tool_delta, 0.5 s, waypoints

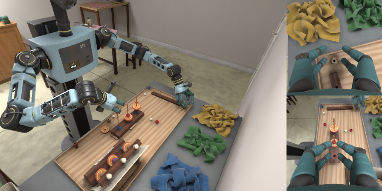R -105 536 585, 40 75 53, 80 0 -60, 11, tips 19 -14 131, 19 13 131, -19 14 131, -19 -14 131. L 290 683 770, 41 75 -52, -79 0 -61, 37, tips 19 27 131, 19 -26 131, -19 -26 131, -19 27 131. Base. Camera 736, 2 63 78, 100 -2 0

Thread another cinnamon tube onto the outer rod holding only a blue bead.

R467500537501500499501t500501499i500500500m500491497r500509497 L489500512500500500492t500496500i500502501m500502501r500496500 B500500500
